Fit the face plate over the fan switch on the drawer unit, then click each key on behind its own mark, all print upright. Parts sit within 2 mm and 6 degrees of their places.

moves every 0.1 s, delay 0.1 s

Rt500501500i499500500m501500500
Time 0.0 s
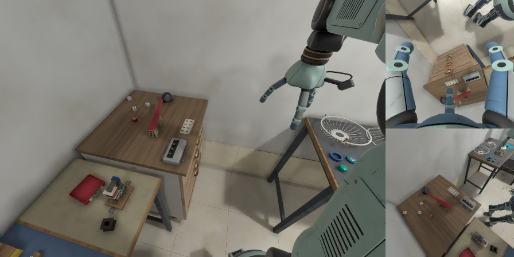C544 R574577350500600499405500468142t500418647i571541647m429541647e547511267

R498499501500502500500t500512500i490494500m510494500
R495498504500506500500
R490501509500514500500t500510499i491495499m509495499
R485506514500522500500t500507499i491495499m509495499
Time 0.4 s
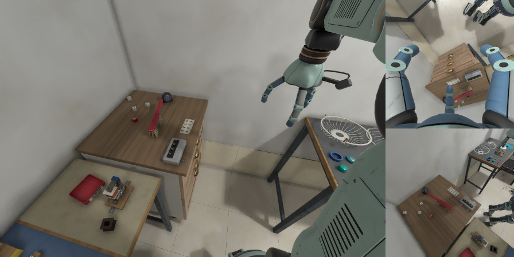C544 R572576352500600500402500479123t500430647i560535647m440535647e547512269

R481511518500528499500t500506500i490495500m510495500
R476516521500533499500t500505500i490494500m510494500
R474519523500536500500t500506500i489494500m511494500
R474520523500537500500t500507500i490494500m510494500
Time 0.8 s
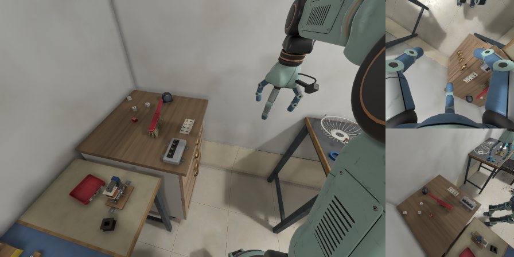C544 R562583361501600499403502526100t500438646i548528647m452528647e547514275

R474521523500537500500t500508500i490494500m510494500
R474521523500537500500t500509500i490494500m510494500
R474521523500537500500t500509500i490494500m510494500
R475522523500537500500t500509500i490494500m510494500
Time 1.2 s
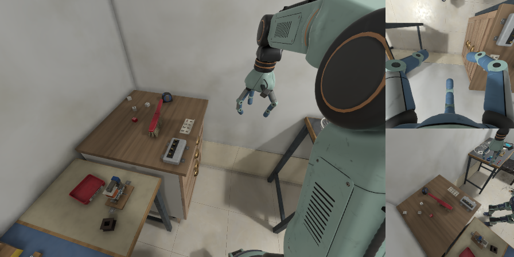C544 R551592370502600497431503573074t500449646i536521647m464521647e546518286

R474523523500537500500t500511500i490494500m510494500
R474523523500537500500t500512500i489494500m511494500
R475523522500537500500t500512500i489494500m511494500
R475523522500536500500t500512500i491494500m509494500
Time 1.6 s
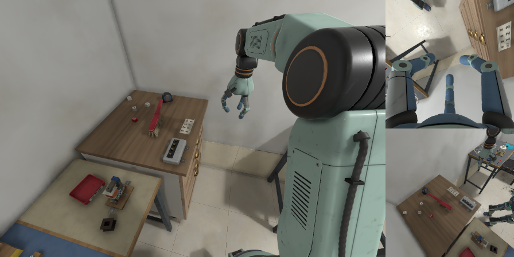C544 R540602380501600496480504598045t500463647i523514647m477514647e543524297

R475523522500536501500t500512500i495497500m505497500
R474524523499537501500t500512500i497498500m503498500
R475524523499536501500t500503499i494497498m506497498
R475525523500536501500t500511495i483490491m517490491
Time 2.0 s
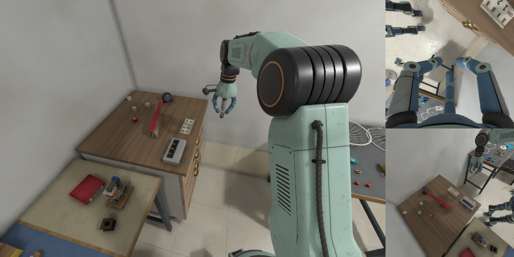C544 R529612390498600494534506594026t500476646i517510646m483510647e539533308

R475525522500537501500t500505498i494497497m506497497
R475525522500536501500t500512496i488493494m512493494
R475526522500536501500t500498503i510506505m490506505
R475526522500536501500t500500501i501501501m499501501
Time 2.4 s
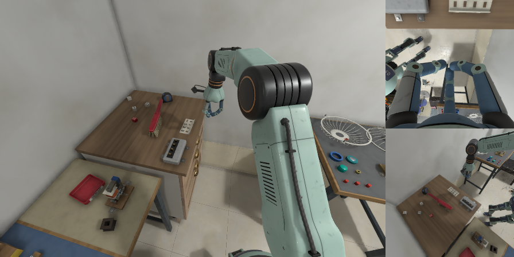C544 R518623400495600496578507563006t500485643i508504642m492504642e535543318

R475527522500536501500t500495503i510506504m490506504
R475527522500535501500
R475529522500536501500
R475530522501536501500
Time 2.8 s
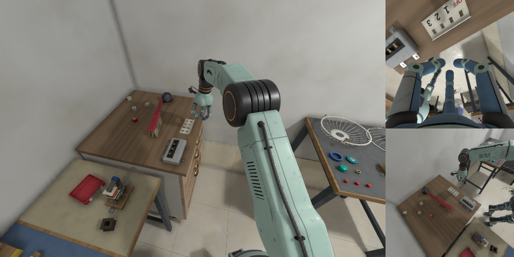C544 R506636409493600498599507513022t500481646i517509646m483509646e529557327

R479528519501531501500
R483526515501524501500
R489520510501516501500
R494513505500509501500
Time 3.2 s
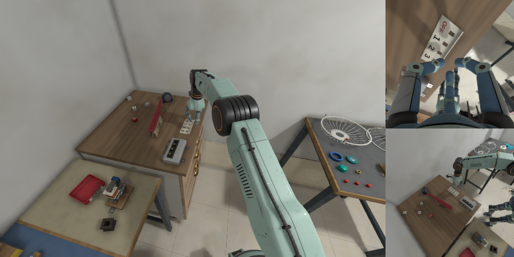C544 R499647416492600502597508477024t500481646i517510646m483510646e525570332

R498506502
R499503501501501500500
hold
R500500499500500500500
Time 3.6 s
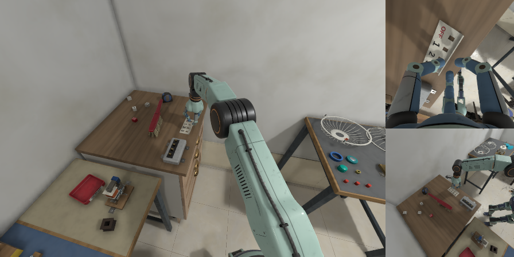C544 R498649417492600503596509473024t500481646i517510646m483510646e525571332

hold
hold
R500501500
R500507499
R500514498500499500500
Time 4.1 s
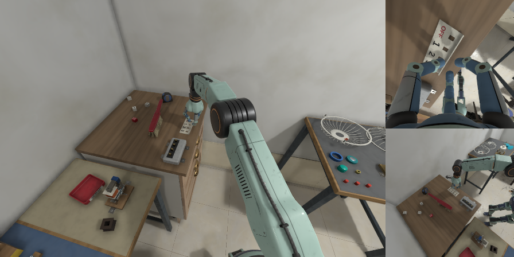C544 R498650416492600502596509473024t500481646i517510646m483510646e525571332

R500517499
R500516499t500504500i497498500m503498500
R500512500
R500508500t500504500i496498500m504498500
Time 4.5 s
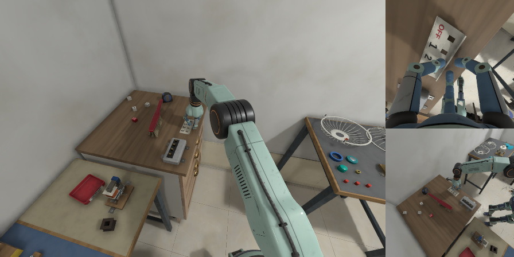C544 R498657416492600502596509474019t500483646i516509646m484509646e525573333

Rt500504500i496498500m504498500
Rt500504500i496498500m504498500
Rt500504500i496498500m504498500
Rt500504500i496498500m504498500
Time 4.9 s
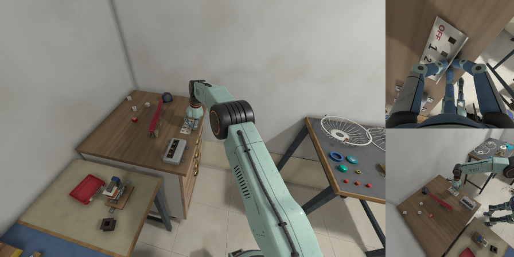C544 R498657416492600502596509474010t500488646i511507646m489507646e525573333

Rt500504500i496498500m504498500
Rt500499500i498499500m504497500
Ri500500499m505497500
Rm506496499
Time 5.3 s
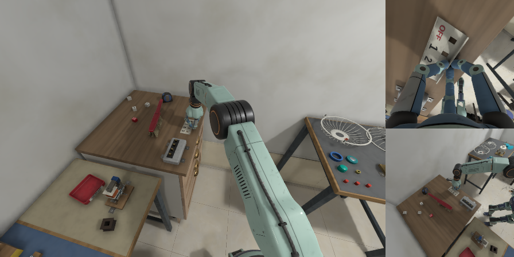C544 R498657416492600502596509474006t500488647i509506647m492505648e525573333

Rt500505498i496497498m504497497
Rt500511496i490494495m509495494
R500499500t500515493i485491491m513492490
R500494499500499500500t500514493i486491491m514490490
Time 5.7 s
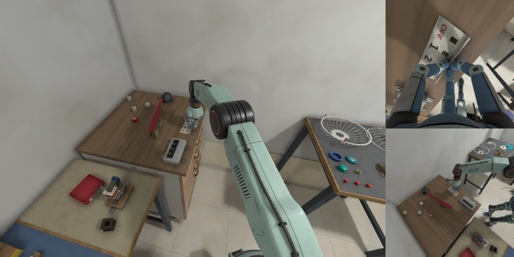C544 R498657416492600502596509474001t500490646i507505645m494505646e525573333

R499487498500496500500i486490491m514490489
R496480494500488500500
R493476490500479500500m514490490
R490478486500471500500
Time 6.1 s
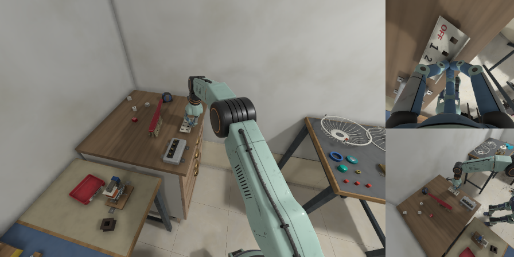C544 R497650413491600501599509491000t500490646i506505645m494504646e524568331

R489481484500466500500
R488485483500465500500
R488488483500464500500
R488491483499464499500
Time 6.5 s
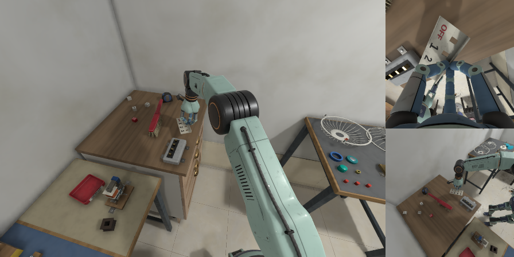C544 R491643406492600497590509542000t500493645i505503645m494502646e522561327

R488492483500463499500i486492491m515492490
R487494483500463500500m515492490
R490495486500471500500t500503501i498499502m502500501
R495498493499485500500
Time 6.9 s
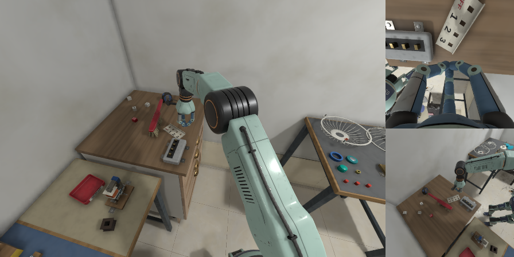C544 R487640399495600494558508581000t500492646i506503646m494503647e519557324

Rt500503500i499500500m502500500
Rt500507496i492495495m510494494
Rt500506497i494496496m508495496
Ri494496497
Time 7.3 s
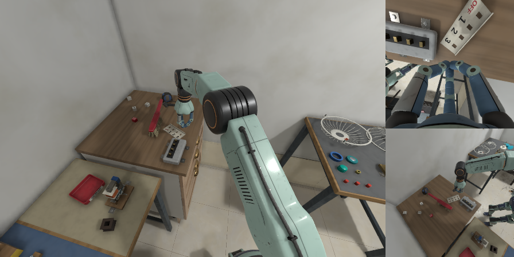C544 R486640399495600492555509583000t500493647i506504647m494503648e519558324

R500499500t500502498i497498498m505498497
Rt500495499i504502499m497502498
R500498500t500488499i511506499m489507499
R500498500t500487500i512507500m488507500
hold
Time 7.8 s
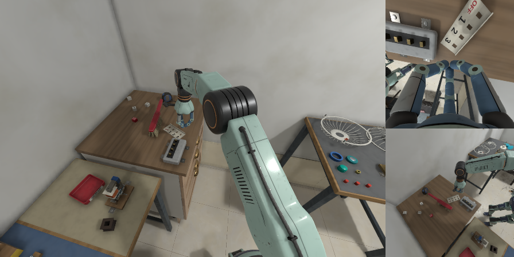C544 R486639399495600492555509583013t500484646i512507646m488507646e519557324

Rm495503500
hold
hold
hold
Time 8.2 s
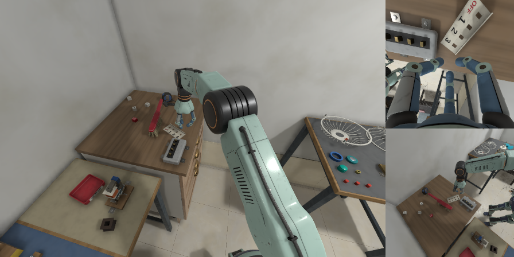C544 R486639399495600492555509583028t500478647i519511647m481511647e519557324

R500495499
R500489497500499500500
R499482490501499500500
R498478481501498499500
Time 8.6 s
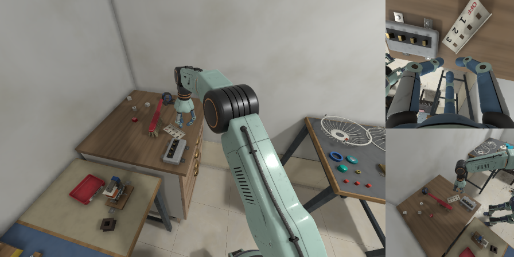C544 R486635397495600493554509584028t500478647i519511647m481511647e520553321

R497480469502497498500
R496486460503496498500
R496492456503496498500
R496496455502496498500
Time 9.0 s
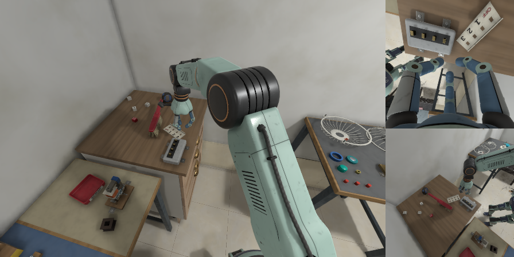C544 R485628381498600497550503587028t500478647i519511647m481511647e521537308

R497500463502496499500
R498502471502497499500
R499502481501498499500
R499501490
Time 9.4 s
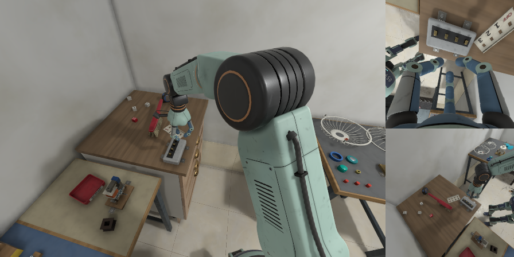C544 R484628368500600500546500589028t500478647i519511647m481511647e522529298

R499501496
hold
hold
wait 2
B502498503
